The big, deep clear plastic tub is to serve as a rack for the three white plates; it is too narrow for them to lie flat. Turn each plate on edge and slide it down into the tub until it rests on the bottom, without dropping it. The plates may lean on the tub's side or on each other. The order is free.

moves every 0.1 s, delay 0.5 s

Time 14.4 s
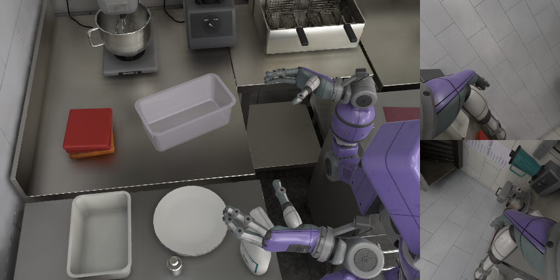C553 R547704450414494449449504586096t515488623i521606624m504606625r487607622e604781440 L521680353444495583582508556096t515512623i521394624m504394625r487393622e549727270

hold
R500497500 L501497500e499508509
R501491500e507491501 L502489501500500501500e499520524
R502483501500500501500e512484500 L502481501e502521535
R502475501e511477502 L503474501500500501500e506515539
R502470500500500501500e509472505 L503469500e509507541
R502473500e507474502 L502472500e512500533
R501476500e506477498 L501476500500499501500e515496525
R501478500500500501500e506479496 L501478500e517495521
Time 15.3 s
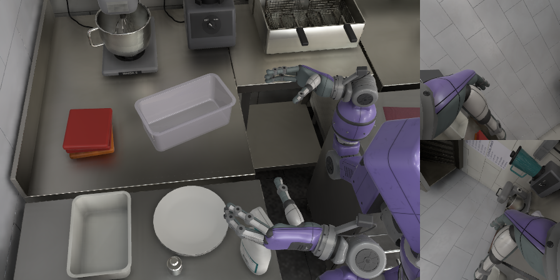C553 R547701450414494449449504586096t515488623i521606624m504606625r487607622e605779441 L521677353444495583582508556096t515512623i521394624m504394625r487393622e548731275

R501479500e506479497 L500479500e518494521
R500480500e505479498 L500479501e520494522
R499483500500500499500e505480498 L499483501e523496524
R498486500e506482496 L497488500501500499500e527499525
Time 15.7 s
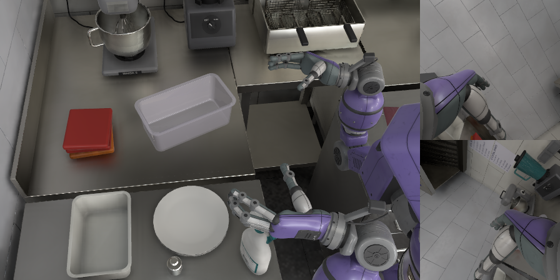C553 R548689450414493449449503586096t515488623i521606624m504606625r487607622e608768442 L523664353444494583582509556096t515512623i521394624m504394625r487393622e552734290

R496493500500500498500e507487494 L494496499501500498500e529504525
R496501499500500498500e506494496 L494503499500500498500e521507522
Le509506513
R499501500
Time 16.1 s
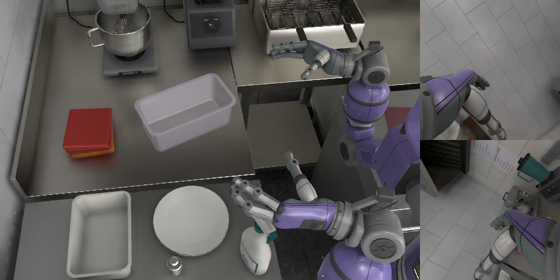C553 R548680450414492449449502586096t515488623i521606624m504606625r487607622e611759441 L523655353444494583582510556096t515512623i521394624m504394625r487393622e559731300

L502496500
hold
hold
Ri498500500m500487500r500495501
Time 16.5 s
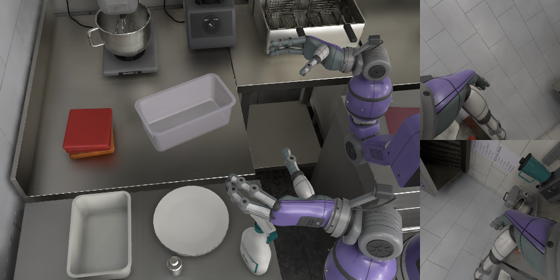C553 R547678450414495449449504586096t515488623i521606624m504606625r487607622e613753439 L521654353444495583582508556096t515512623i521394624m504394625r487393622e570732310

Ri496500500m500461491r500472499
Ri495500500m501444468r501440477
Rm502454454r502441452
Ri498500500m502477460r505467451
Rm501494479r502492468
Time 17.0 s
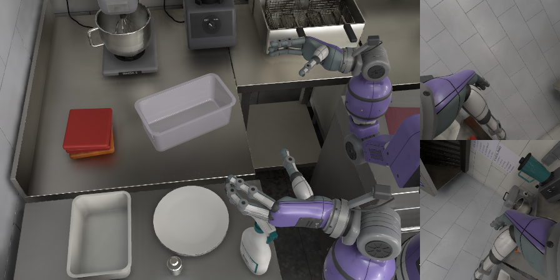C553 R547678450414494449449504586096t515488623i521606624m504606625r487607622e613753439 L521654353444495583582508556096t515512623i521394624m504394625r487393622e570732311

R500500500r500501489
Rr500500495
R498502499500500499500t500504501i500496501m500500499
R492508496500501496500t500510501i500490501
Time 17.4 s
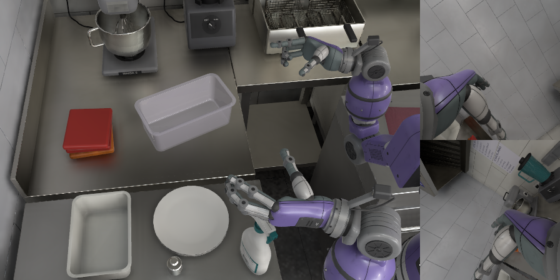C553 R547678450414494449449503586074t515488623i516604624m505550596r488548600e613753439 L521654353444495583582508556096t515512623i521394624m504394625r487393622e570732311

R484516492499501492500t500511501i500489501
R475524488499501488500t500513500i500487500
R468532485499502485500t500512500i500487500
R463539482499502482500t500513500i500487500
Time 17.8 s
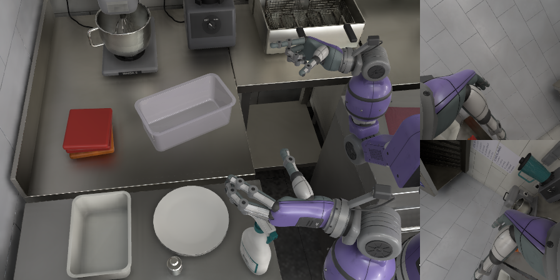C553 R547678450414494449449503586072t515488623i516605624m506544575r490541568e613754439 L521654353444495583582508556096t515512623i521394624m504394625r487393622e570732311

R460543481499502480500t500514500i500487500
R461545482499503478500t500512500i500488500
R463546483498503478500t500510500i500488500
R463548483498503477500t500509500i500489500
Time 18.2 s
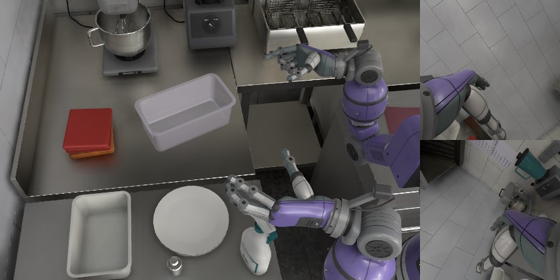C553 R540684447413503450450510586053t515500624i516593625m506544574r490540567e614753439 L521654353444495583582508556096t515512623i521394624m504394625r487393622e570732311

R465549484498503477500t500509500i500490500
R467550485498503477500t500510500i499496500
R470551487497503477500t500500499
R471554488497503476500t500509497i501489497m500500499r500500498
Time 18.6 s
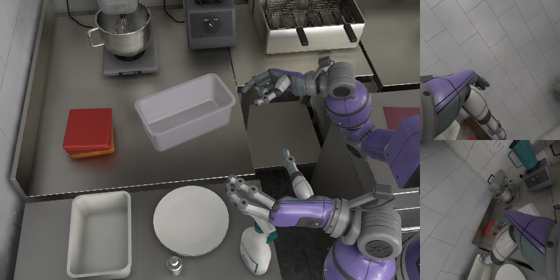C553 R524703439416526453458524588029t515516624i516576625m506544574r490540567e613750443 L521654353444495583582508556096t515512623i521394624m504394625r487393622e570732311

R474556489497503475500t500503500i500498500m500500501r500500499
R477556490496502475500t500509499i501492498m500500499r500500499
R479559491496503474500t502517495i503485494m500500497r500500497
R482559493496503474500t500498501i500503501m500500501r500500501
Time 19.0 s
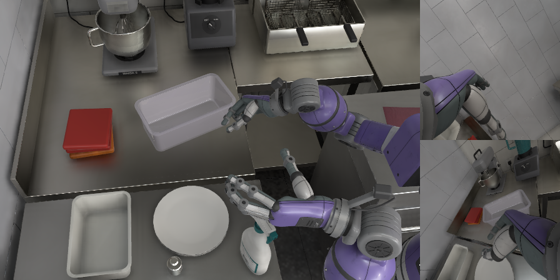C553 R509725432427551455473539588012t515527624i516564625m506544574r490540567e603744447 L521654353444495582582508557096t515512623i521394624m504394625r487393622e570732311

R486558495496503475500m500500501
R491553497496503478500i498510503m500500502
R494545498497503482500
R497531499498502487500
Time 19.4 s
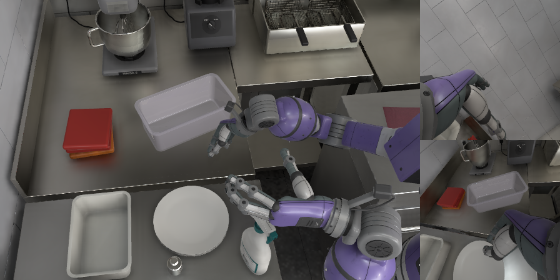C553 R499749428448572454493550586004t515533623i516559624m506544574r490540565e589741442 L521654353444495582582508557096t515512623i521394624m504394625r487393622e570732311

R499520500499501492500
R499509501
hold
R500500500500500500500
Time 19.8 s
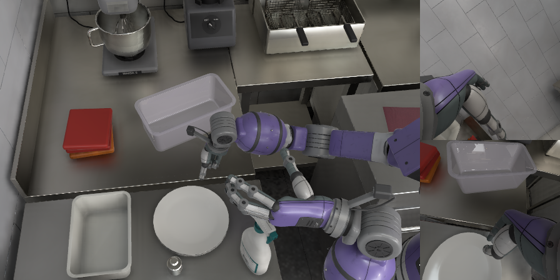C553 R494774425475583450515554583005t515532624i516561625m506544574r490540566e575739431 L521654353444495582582508557096t515512623i521394624m504394625r487393622e570732311

hold
hold
R498507500
R497513500
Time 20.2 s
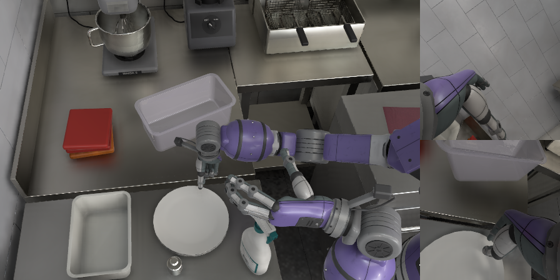C553 R493784425485585449524553581007t515531624i516562625m506544574r490540566e570737426 L521654353444495583582508556096t515512623i521394624m504394625r487393622e570732311

R497515500
R497512500
R498507500
hold
hold
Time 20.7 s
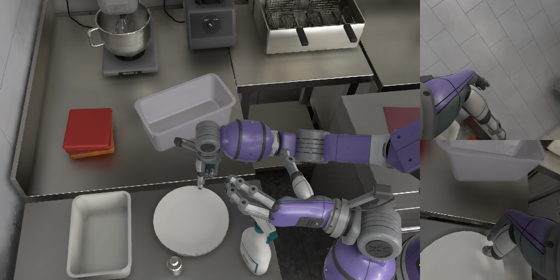C553 R493784425485585449524553581007t515531624i516562625m506544574r490540566e569737426 L521654353444495583582508556096t515512623i521394624m504394625r487393622e570732311

hold
R500501500
R500503501
R500505500
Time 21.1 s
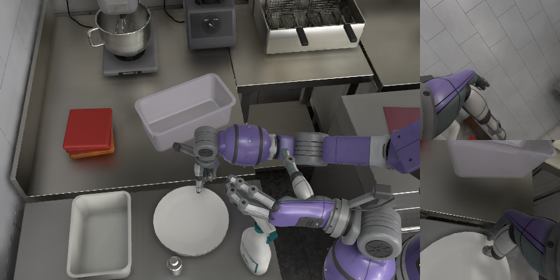C553 R492790425486585449524553581007t515531624i516562625m506544574r490540566e568737424 L521654353444495583582508556096t515512623i521394624m504394625r487393622e570732311

R500505500
R500505500
R500505500
R500505500
R500505500
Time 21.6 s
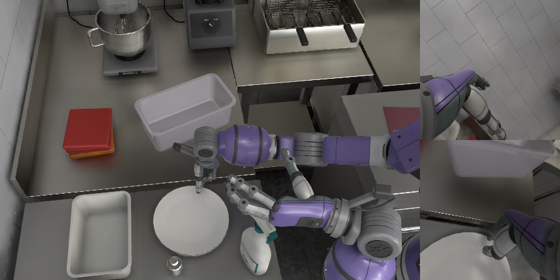C553 R492790425486585449524553581007t515531624i516562625m506544574r490540566e568737424 L521654353444495583582508556096t515512623i521394624m504394625r487393622e570732311

R500505500
R500505500
R500505500
R500506500
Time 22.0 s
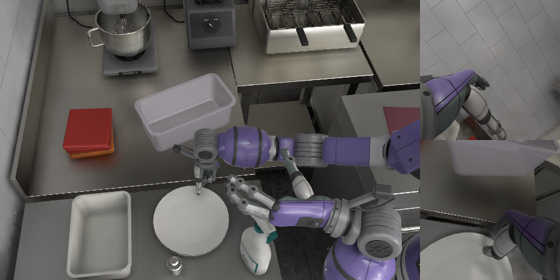C553 R492793425486585449524553581007t515531624i516562625m506544574r490540566e568738423 L521654353444495583582508556096t515512623i521394624m504394625r487393622e570732311

R500499500
Rt500502499
Rt500503499
hold
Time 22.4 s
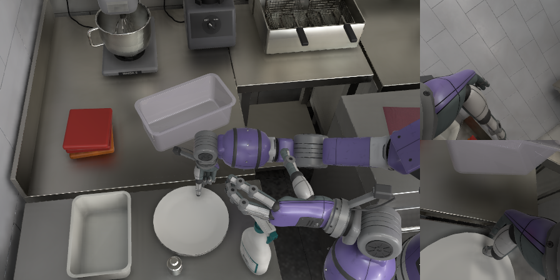C553 R491795425485585449524553581008t515530625i516562625m506544574r490540566e568738423 L521654353444495583582508556096t515512623i521394624m504394625r487393622e570732311

hold
Rt500502500
R500501501t500502500
R500504502
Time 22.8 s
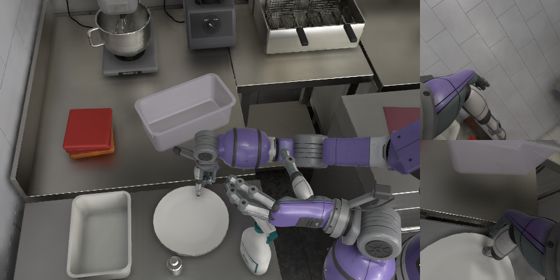C553 R491794425485585449524553581008t515530624i516562625m506544574r490540566e568738423 L521654353444495583582508556096t515512623i521394624m504394625r487393622e570732311

R500505504t500503500
R501503507
R502502509
R503502510501501500500t501507499
R503501508t502509498
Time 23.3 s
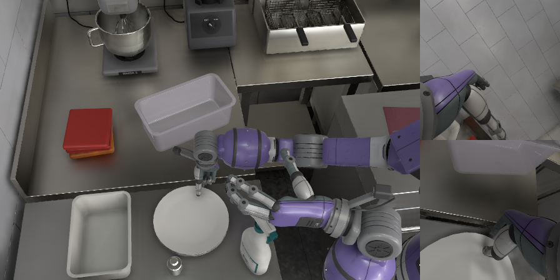C553 R491794425485585449524553581008t515530624i516562625m506544574r490540566e568738423 L521654353444495583582508556096t515512623i521394624m504394625r487393622e570732311

Rt502511498
R501502503t502512497
Rt502513497
hold
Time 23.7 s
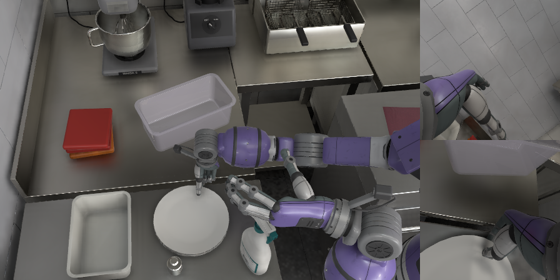C553 R492795427485585449523553581012t514526625i516562625m506544574r490540566e568737423 L521654353444495583582508556096t515512623i521394624m504394625r487393622e570732311

R501500502t502514497
R501495502
R501493501498500500500t502514496
R500496499495500501500t501510497
R498499496494500502500t500505498
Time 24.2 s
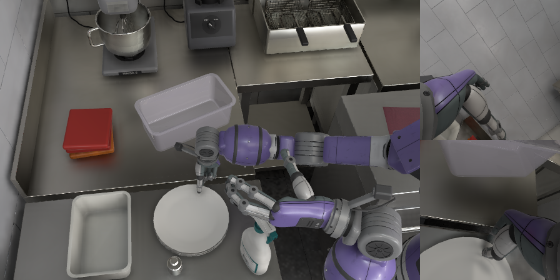C553 R492795429485585449524553581011t514527625i516562625m506544574r490540566e569738424 L521654353444495583582508556096t515512623i521394624m504394625r487393622e570732311

R498501494498500501500t499500500
R498502493502500499500t499496501
R498501493504500499500t499491502
R498501492503500499500t499491502
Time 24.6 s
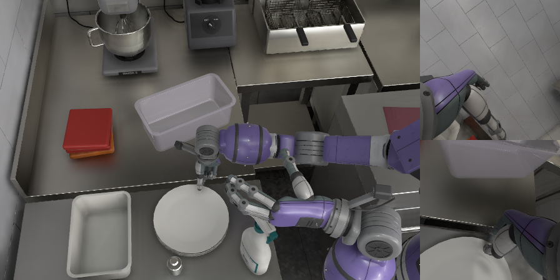C553 R492793429485584448524554581001t516537623i516562625m506544574r490540566e569738425 L521654353444495583582508556096t515512623i521394624m504394625r487393622e570732311

R498501493
R498500494t500497501
hold
hold
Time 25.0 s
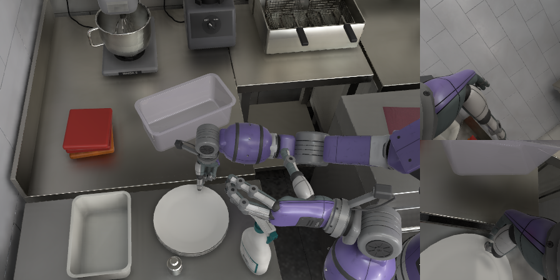C553 R492793427484582445523557579000t516540622i516562625m506544574r490540566e569738424 L521654353444495583582508556096t515512623i521394624m504394625r487393622e570732311

hold
Rt500504500i500498499
Rt500505500i500499500
hold
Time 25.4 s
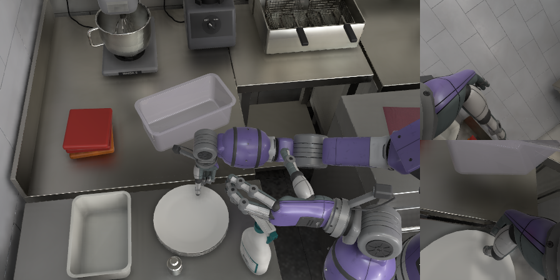C553 R491793424485584448524554580007t515532624i515564626m506544574r490540566e568738422 L521654353444495583582508556096t515512623i521394624m504394625r487393622e570732311

Rt500504500i500499500
Rt500504500
hold
Rt500504500
Rt500504500
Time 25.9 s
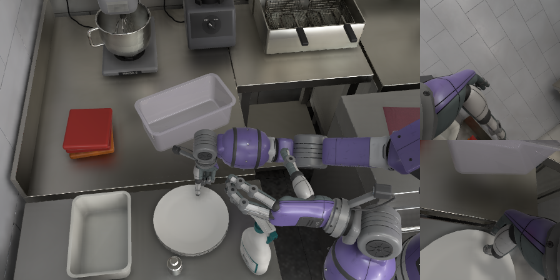C553 R491793424485584448524554580004t515535624i515566626m506544574r490540566e568738422 L521654353444495583582508556096t515512623i521394624m504394625r487393622e570732311

hold
Rt500504498i501492498r500500499
Rt500505497i501490497m500500498r500500498
Rt500506498i501489498m500500497r500500497
hold
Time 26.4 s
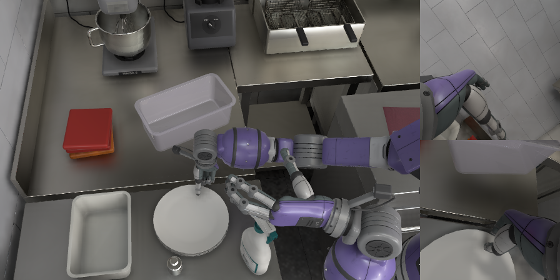C553 R491793424485584448524554580000t515539624i515566626m506544574r490540566e568738422 L521654353444495583582508556096t515512623i521394624m504394625r487393622e570732311

Rt501504499m500500498
hold
hold
hold
hold
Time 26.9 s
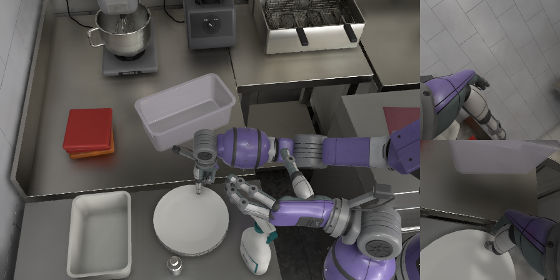C553 R491793424485584448524554580000t515543623i515564626m506544572r490540564e568738422 L521654353444495583582508556096t515512623i521394624m504394625r487393622e570732311

hold
hold
hold
hold
hold
hold
Rr500500499
hold
hold
Rt500504499
hold
hold
Ri502490497
hold
hold
Ri501491497
hold
Rt501504498
Ri501491498
hold
hold
hold
hold
Rt500504499
hold
hold
hold
hold
hold
hold
hold
hold
Rt501503499
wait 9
R499500498
R499498498
R499496498
R499495497t500503499
R499493497i502491497
R499488497t500503499i502489496m500500499
R499485498t500504499i502489496
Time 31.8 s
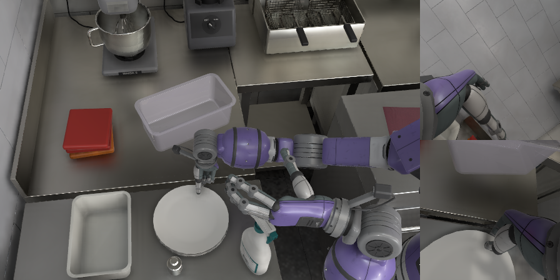C553 R491793424485584448524554580000t515542624i515563626m506544571r490540562e568738422 L521654353444495583582508556096t515512623i521394624m504394625r487393622e570732311

R499486499t500506498i501490497m500500498r500501499
R500488499t500507498i501489497
R500492500t501508497i502488496
Rt501509497i502487496m500500499r500500499
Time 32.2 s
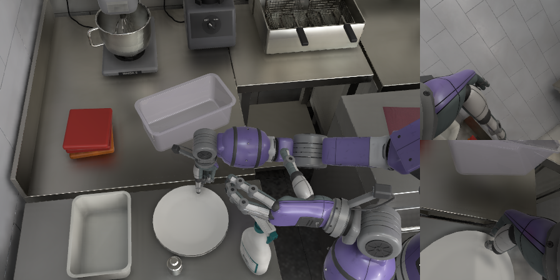C553 R491791423485584448524554580000t516544623i516561625m506544571r490540562e568738422 L521654353444495583582508556096t515512623i521394624m504394625r487393622e570732311

Rt501511496i502486495
R500500500t501512495i502485494m500500499r500500499
R500496501501500500500t501513495i503484494m500500499r500500499
R501487503503500499500t501514494i503482493
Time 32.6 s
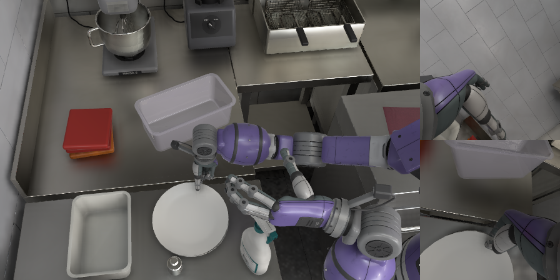C553 R490785423484584448524555580000t516544623i516560625m506544569r490541561e568737423 L521654353444495583582508556096t515512623i521394624m504394625r487393622e570732311

R502476506505500499500
R503465508507499498500t502516493i503481492m500500499r500501499
R502459507509499498500t502518492i504480492m500500498
R500461502511498498500
R498462495513496498500t502520491i504479491r500500499e490479505
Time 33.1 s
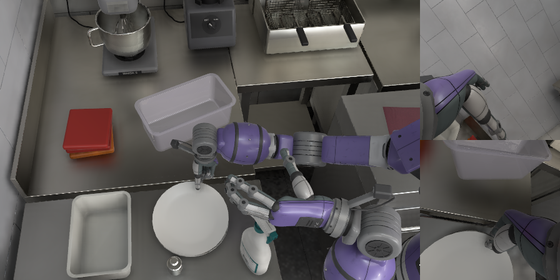C553 R490784423485584448524554581000t516545623i516559625m507544568r490541560e567736423 L521654353444495583582508556096t515512623i521394624m504394625r487393622e570732311

R496465486516494499500t500521490i500478489e490468513
R496466481519492500500t500522489i501477489m500500499r500500498e488459513
R496472475519491501500t503523489e487462504
R494477470519490502500t503524488i504476488m500501499e485466495
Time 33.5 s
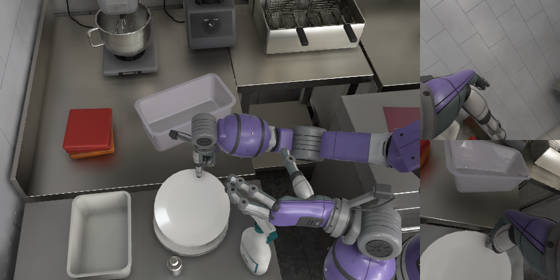C553 R491770426487590458524544586000t517545623i518558625m507544566r490542559e566733425 L521654353444495583582508556096t515512623i521394624m504394625r487393622e570732311

R493483467519489503500t502525487i503475487m500501499r500501499e485472488
R492486466519489504500t502526486i504474486e484474482
R492488464519490505500e484476476
R492492464519491506500e484479471
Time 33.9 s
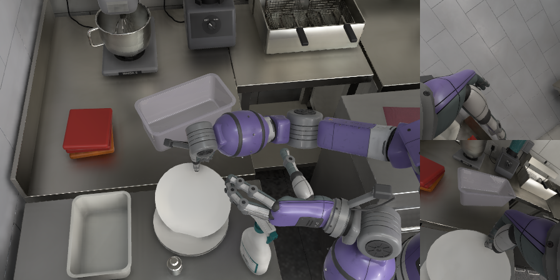C553 R490755421490598481516520597000t516545623i518557625m507544565r490542558e561720429 L521654353444495583582508556096t515512623i521394624m504394625r487393622e570732311

R492494463519491507500e486483467
R492497463518492508500e487488464
R494500469515493507500e490493467
R495501477511495506500t503526486i505473486m500500499r500500499e494497474
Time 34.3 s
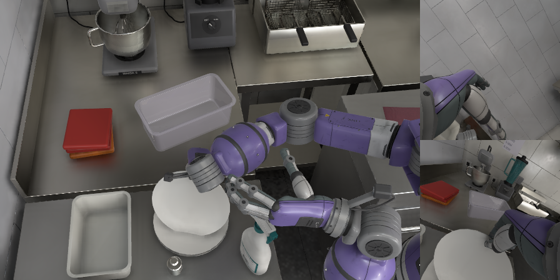C553 R486748408486599507500493600000t517545623i516557624m507545564r490543556e555707424 L521654353444495583582508556096t515512623i521394624m504394625r487393622e570732311

R497502488506497503500e497499485
hold
R499502500
R499502500
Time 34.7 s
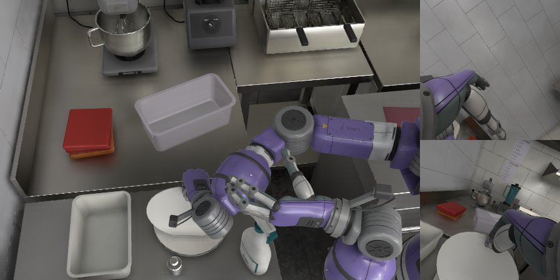C553 R483745393473591531491465593000t516546623i516557624m507545564r490543556e549700411 L521654353444495583582508556096t515512623i521394624m504394625r487393622e570732311

Rt505524487
R500506501t504519491i503478490
R500510502t504515493i502481492
R500513502t504512495i502484493
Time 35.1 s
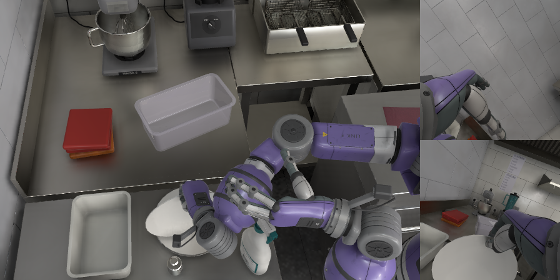C553 R482745389469587538489457590000t515546623i517558625m507545563r490543556e547699403 L521654353444495583582508556096t515512623i521394624m504394625r487393622e570732311

R500515502t504509497i503485495
R500515502t504505498i503485495
Rt502503499i502485495
hold
